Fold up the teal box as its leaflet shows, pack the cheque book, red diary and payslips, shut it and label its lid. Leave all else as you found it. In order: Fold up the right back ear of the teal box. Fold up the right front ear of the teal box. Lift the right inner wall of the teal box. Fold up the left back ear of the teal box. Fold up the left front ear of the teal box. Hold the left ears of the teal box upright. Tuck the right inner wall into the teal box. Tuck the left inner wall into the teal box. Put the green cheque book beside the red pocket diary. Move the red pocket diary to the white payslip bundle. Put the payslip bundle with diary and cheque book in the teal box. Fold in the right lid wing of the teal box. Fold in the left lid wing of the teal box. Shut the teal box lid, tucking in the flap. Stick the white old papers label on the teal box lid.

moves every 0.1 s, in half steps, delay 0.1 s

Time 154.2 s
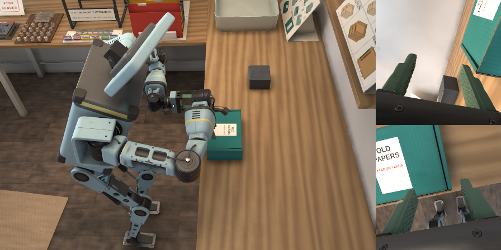C548 R506828530521598498493500400060e479787456 L489836585600501492500600500060e435828666

hold
hold
hold
hold
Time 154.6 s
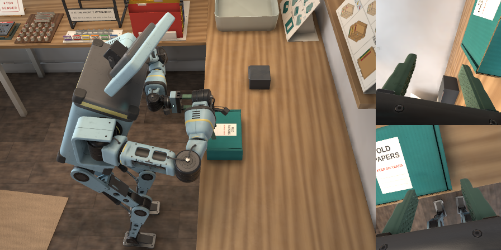C548 R506828530521598498493500400060e479787457 L489836585600501492500600500060e435828666

done
